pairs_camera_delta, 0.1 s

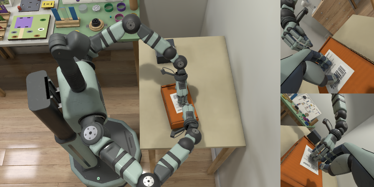R 217 85 1329, 5 0 100, -4 -100 0, 2, tips 13 32 104, 18 47 105, 3 47 105, -11 47 102. L 202 24 1418, 5 51 86, -13 -85 51, 27, tips 13 -19 105, 18 -59 105, 3 -60 105, -10 -60 102. Base. Camera 2155, -5 -47 -88

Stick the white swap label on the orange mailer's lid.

R: position x=-3 y=+11 z=-21 rotation rx=+0.1 ry=+1.0 rz=+2.0 grip=+8 thumb thumb_x=+0 thumb_y=-6 thumb_z=+0 index index_x=+0 index_y=+6 index_z=+0 middle middle_x=+0 middle_y=+6 middle_z=+0 ring ring_x=+0 ring_y=+6 ring_z=+0 | L: position x=+0 y=-1 z=+2 rotation rx=-0.8 ry=-0.6 rz=-1.3 grip=+10 thumb thumb_x=-2 thumb_y=+8 thumb_z=+0 index index_x=+0 index_y=-6 index_z=+1 middle middle_x=+0 middle_y=-6 middle_z=+0 ring ring_x=+0 ring_y=-5 ring_z=+0 | base forward=+0 left=+0 turn_left=+0.0
